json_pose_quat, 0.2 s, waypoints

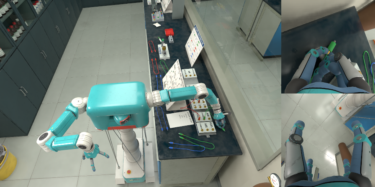R 401 -120 1186, 0 0 -100, 0 100 0, 126, tips 0 -73 123, 72 0 123, 0 72 123, -72 0 123. L 64 810 862, 68 22 -70, 66 24 71, 0, tips 0 -17 97, 8 0 124, 0 16 70, -8 0 124. Base. Camera 849 227 2226, -67 -5 -74, 3 100 -8
{"right": {"position": [0.401, -0.120, 1.186], "rotation": [0.001, 0.000, -1.000, 0.000], "gripper": 0.126, "thumb": [0.000, -0.073, 0.123], "index": [0.072, 0.000, 0.123], "middle": [0.000, 0.072, 0.123], "ring": [-0.072, 0.000, 0.123]}, "left": {"position": [0.064, 0.810, 0.862], "rotation": [0.230, 0.532, 0.754, 0.309], "gripper": 0.000, "thumb": [0.000, -0.017, 0.097], "index": [0.008, 0.000, 0.124], "middle": [0.000, 0.016, 0.070], "ring": [-0.008, 0.000, 0.124]}, "base": [0.000, 0.000, 0.000]}

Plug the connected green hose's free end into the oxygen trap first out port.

{"left": {"position": [0.064, 0.809, 0.862], "rotation": [0.226, 0.530, 0.756, 0.311], "thumb": [0.000, -0.023, 0.085], "index": [-0.002, 0.000, 0.119], "middle": [0.000, 0.018, 0.079], "ring": [0.004, 0.000, 0.116]}}
